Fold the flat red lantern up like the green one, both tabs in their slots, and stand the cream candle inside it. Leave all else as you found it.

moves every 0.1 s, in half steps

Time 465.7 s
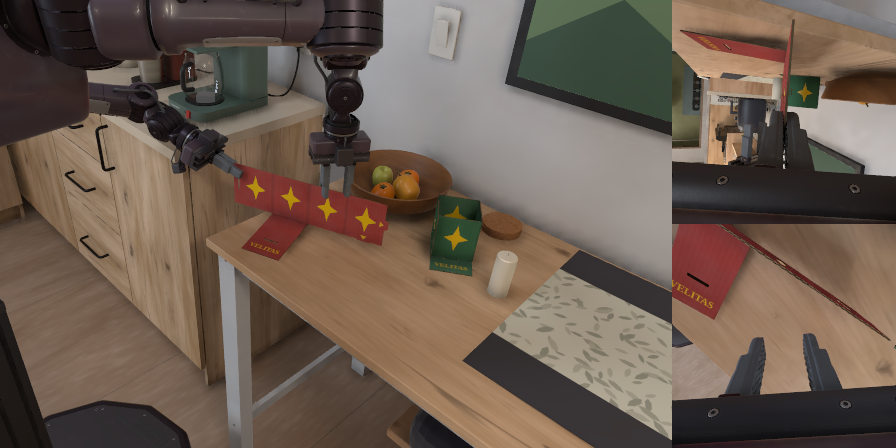C533 R512639491500600500595500531033e506538423 L460650528586534462541500591001e335604522

R530500514500426500500
R534500515502426498500
R536500517502424500500
R536500515500432500500
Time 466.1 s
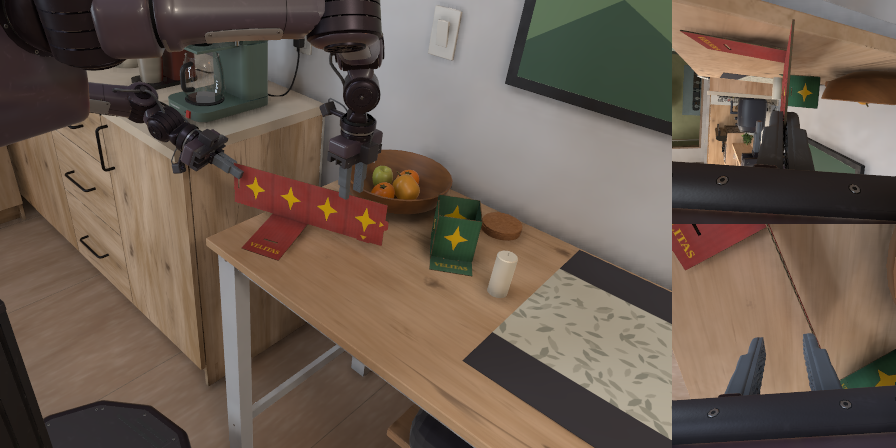C533 R519639494500600501568500573033e505536428 L460650528586534462541500591001e335604522

R532500516500444498500e493490536
R527500513500462498500e493492534
R525498511500478500500
R518498507500490500500
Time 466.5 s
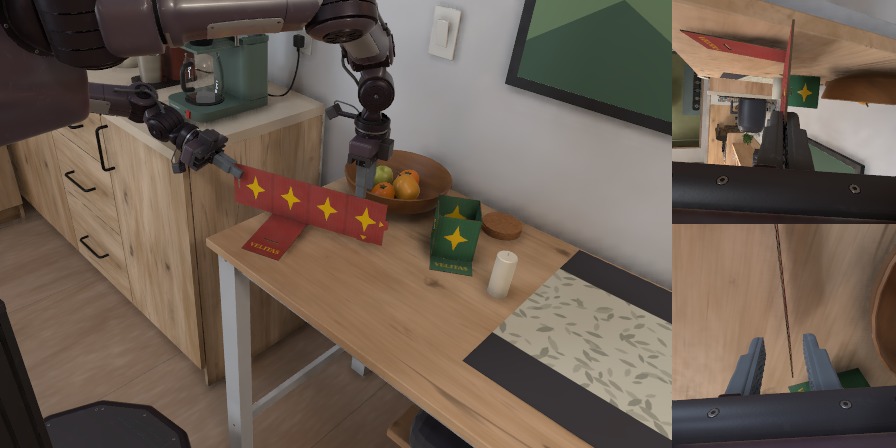C533 R527640497500600500542500591033e504535435 L460650528586534462541500591001e335604522

hold
hold
hold
hold
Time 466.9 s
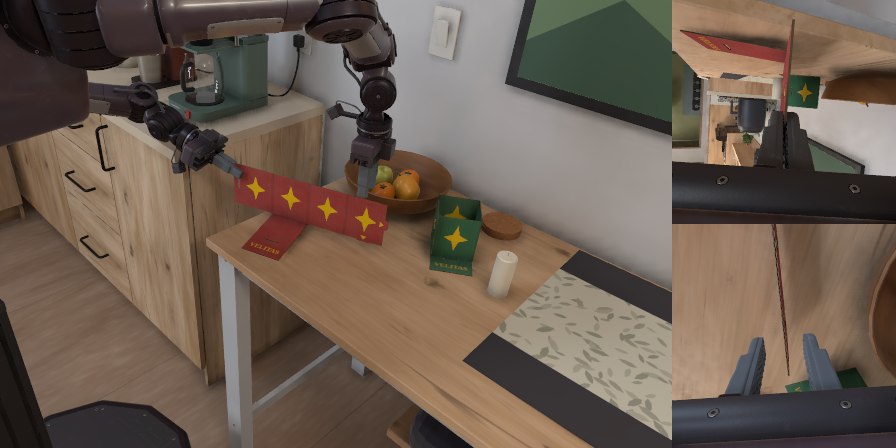C533 R528640498500600500541500591033e504535435 L460650528586534462541500591001e335604522

R498516498500500500495
R496534499500498500488
R496540499
R498538500500500498486
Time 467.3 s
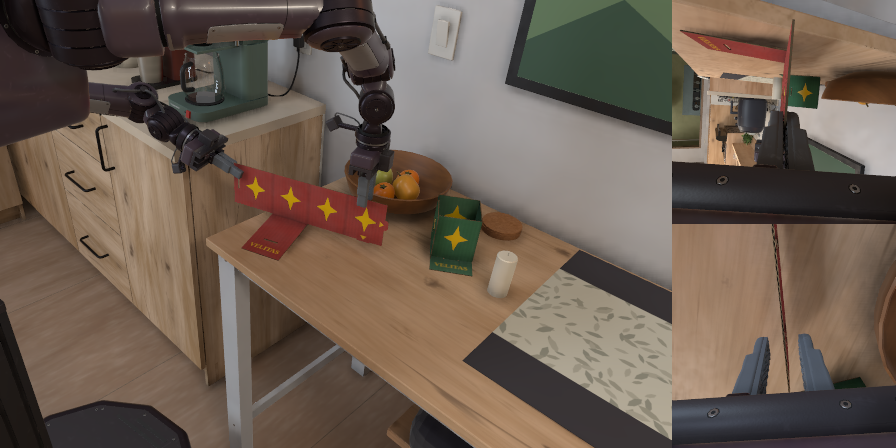C533 R528647498500600500540500592020e503538437 L460650528586534462541500591001e335604522

R498528498
R498514498
R496504499
hold
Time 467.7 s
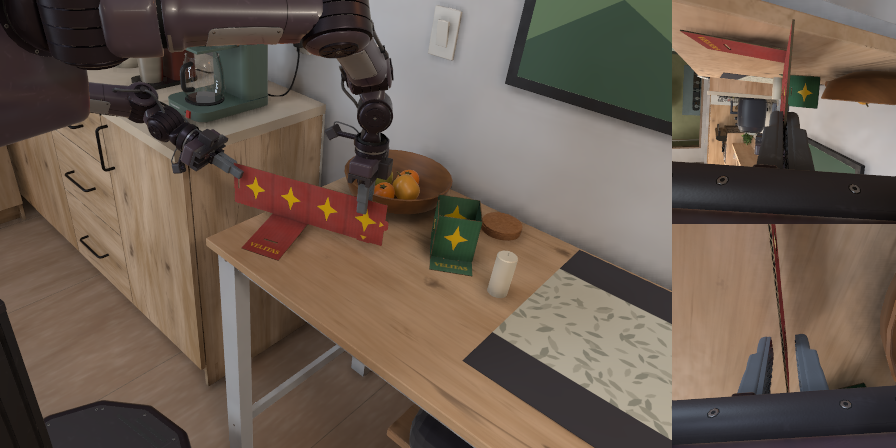C533 R527651498500600500540500592019e503540439 L460650528586534462541500591001e335604522

hold
R498498498500500500480
hold
hold
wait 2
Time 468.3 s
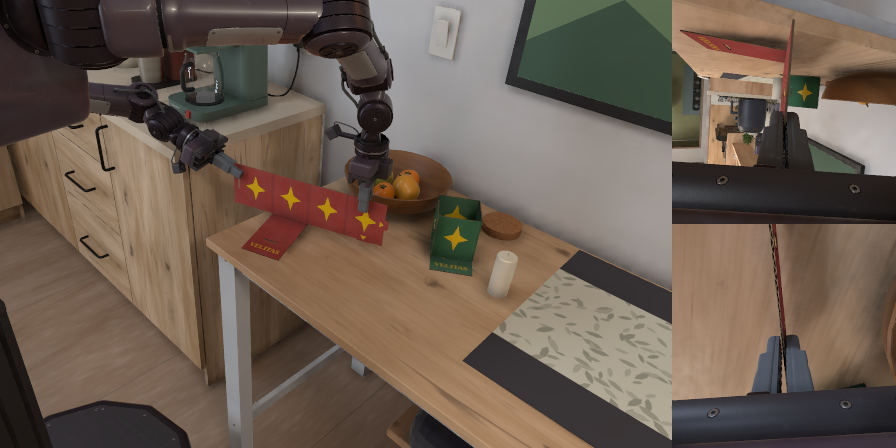C533 R528651498500600500540500592004e503541439 L460650528586534462541500591001e335604522

hold
hold
hold
R492498491502514500500 L495498497500496500500
R486498480502530500500 L495498495500492500500
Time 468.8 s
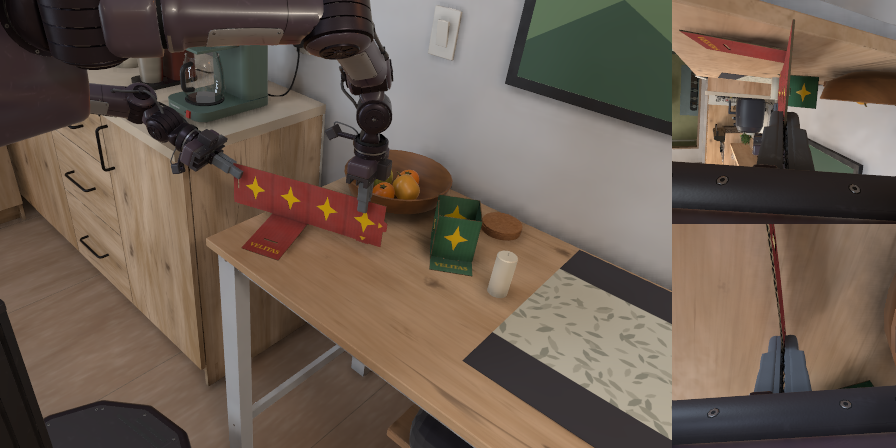C533 R527651497500600500544500590001e503541438 L459650528586534463540500592001e334604521

R479498470500546500500 L496498491500490500500
R474498464500560500500 L496498489500488500500
R468498464502564500500 L496500489500486500500
R464498467502564500500 L496500491500484498500
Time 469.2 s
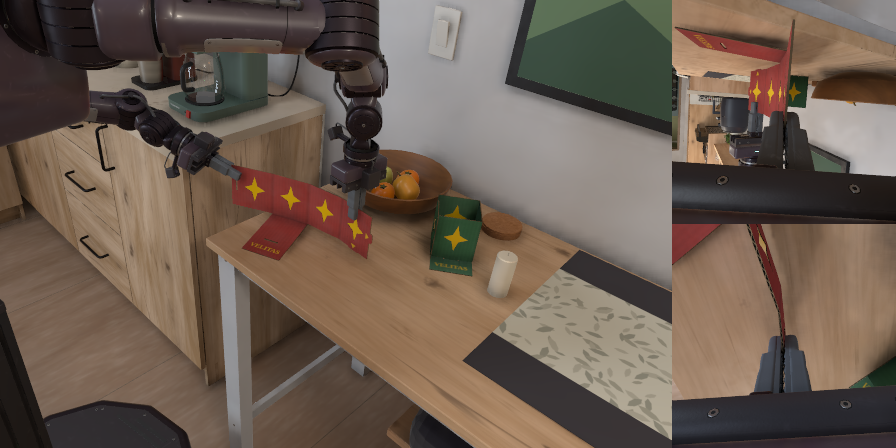C533 R522651490501600500577499564001e505542428 L459650526589535471531500595001e330607516

R461500471500564502500 L496500491500486498500
R460500476500566502500 L496498491498486500500
R459500480502566502500 L498498490498486500500
R458498482502566500500 L498500488500486498500
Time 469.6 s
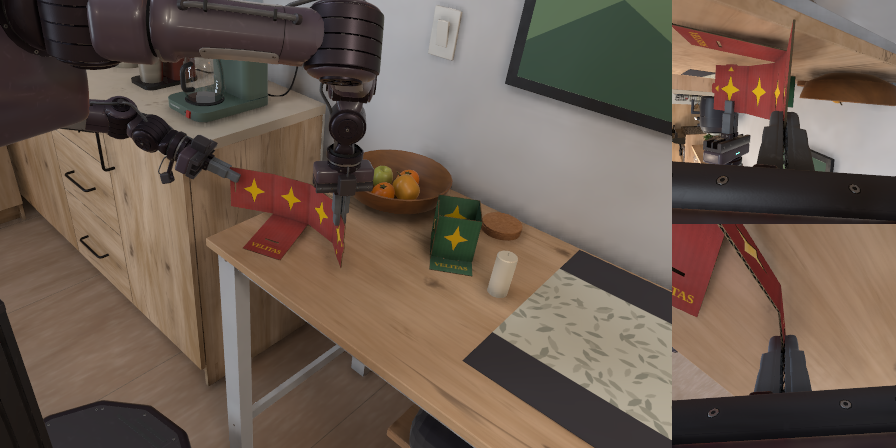C533 R514651484500600500598500519001e506544420 L458650524592535481520500598001e326609510

R456498487502566500500e501504484 L496500489500486498500
R455500489502564500500 L496500489498486498500
R454498493502564500500 L496500491498484498500
R454498497502566502500 L496498491500484500500
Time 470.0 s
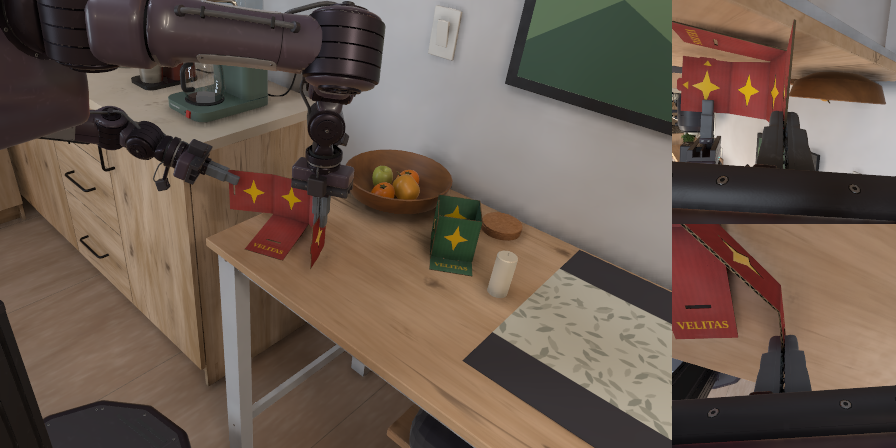C533 R505651482501600500595499470001e506546417 L458651522594534492509500600001e323612503

R455500501502566502500 L498498490500486500500
R456500505500566500500 L498500488498486500500
R457498509500564500500 L498500488498486498500
R458498513502564500500 L498498490498486498500
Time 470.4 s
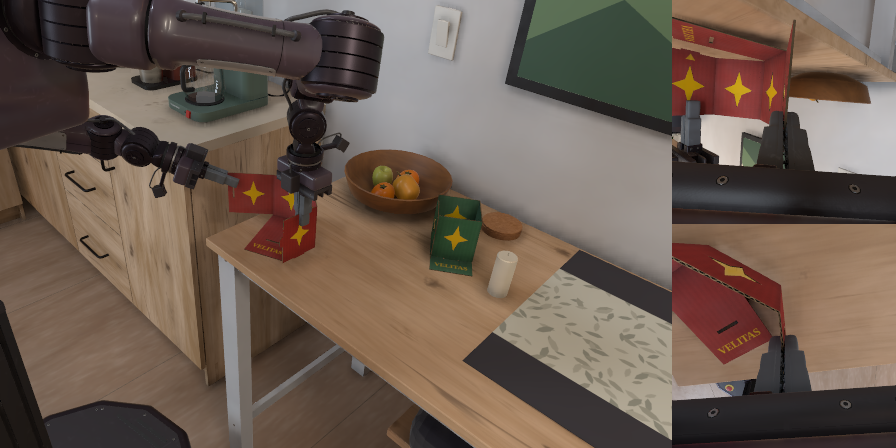C533 R494651483500600500564500423001e506548418 L458651519594534503497500600001e321613496

R460498516502566500500e498506521 L498498490500486500500
R463500518500566500500 L498498488500484500500
R466500521502566498500 L498498490500484500500
R468500521502566498500 L500500490498486500500
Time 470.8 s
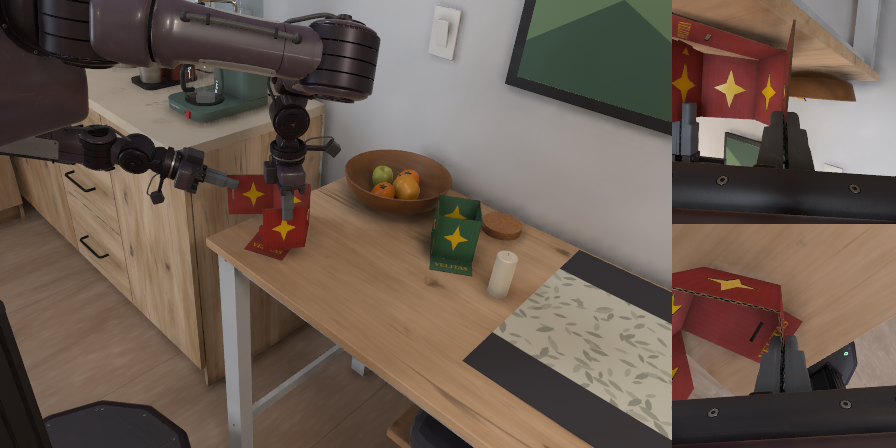C533 R487651486500600500525500403001e505551422 L458651517593534513487500599001e321613489

R472498524502564500500 L500498490498486498500
R475498526500562500500 L498498490498486500500
R479498525500556500500 L498498492500486500500
R484500520502546498500 L499498494500490500500
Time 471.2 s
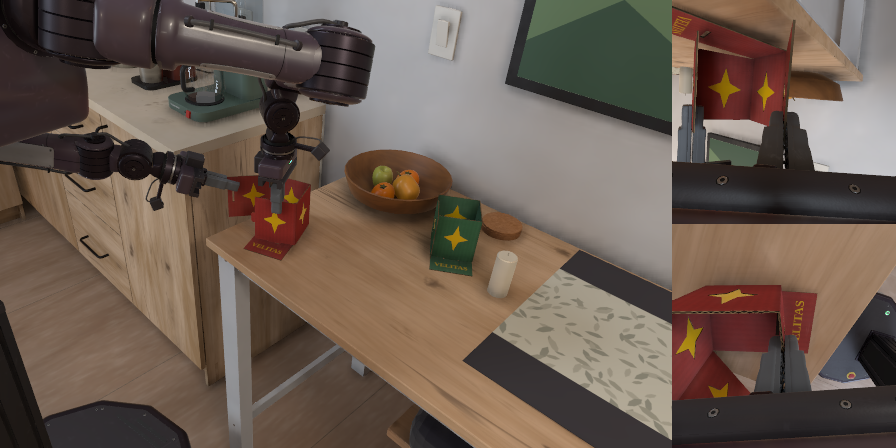C533 R482651493500600500474500403001e504554428 L459651515591534523475500597001e322614483

R488500513500534498500 L499498494500492498500
R493500507500522500500 L499498494
R495500505500512500500
R496498503500506498500 L498496498500498498500
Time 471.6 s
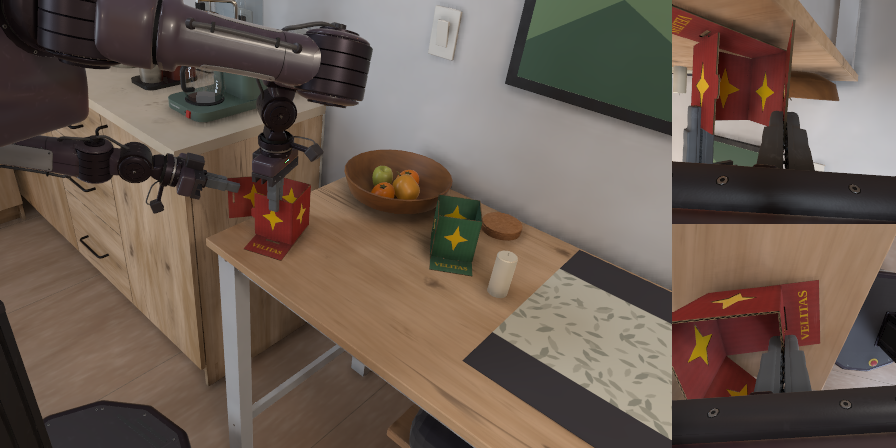C533 R481651494500600500460500408001e504555430 L459651515590534525473500596001e322614480

hold
R498500498500502500500
R498500498
L498498500
hold
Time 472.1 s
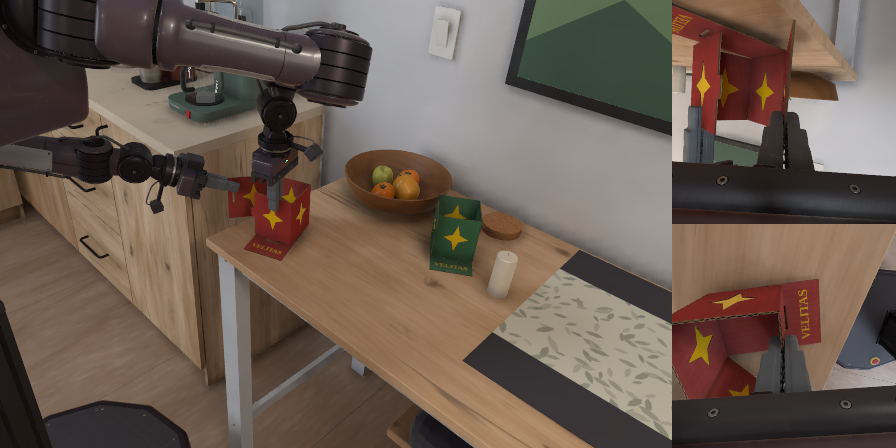C533 R481651494500600500459500409001e504555430 L459651514590534526472500596001e322614480

R498504498500496498500e500494508 L498502500
R497506496500494498500 L498504500
R498504498500496500500 L498502498
R498504498 L498502498
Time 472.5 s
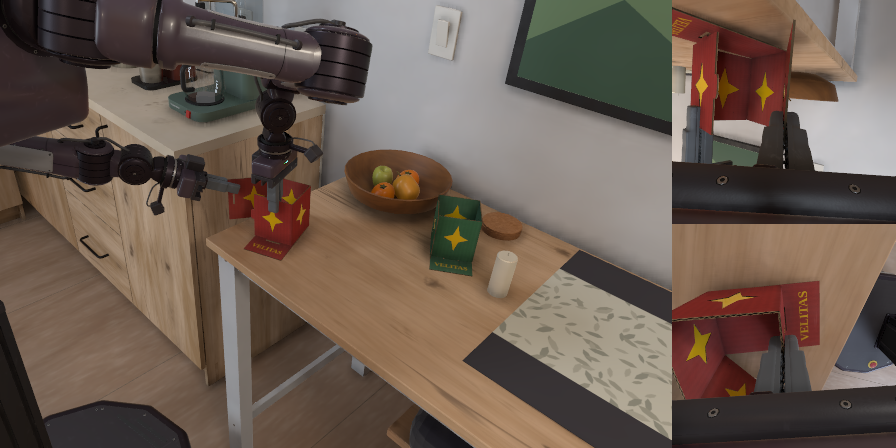C533 R481652494500600500462500408001e504554430 L459652515590534526472500596001e323614480

hold
hold
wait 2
R498500500 L496500501498500500500
R498504500 L496502501
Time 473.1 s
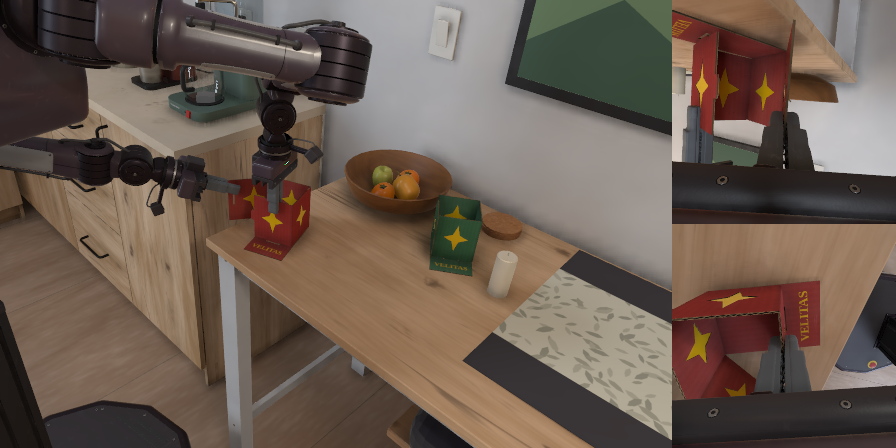C533 R481652494500600500462500408001e504555431 L459652515590534526472500596001e323614480

R498506498 L498504500
R498506498500500498500 L498504498
R498504498 L498504498
R498504498
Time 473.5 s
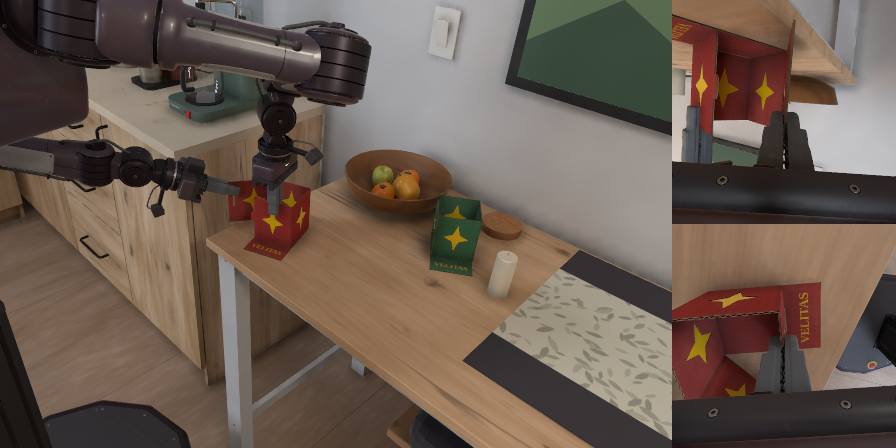C533 R481654494500600500462500408001e504555431 L459653515590534526472501596001e323614480

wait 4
L498502498
hold
hold
L498502500500500500512
hold
hold
hold
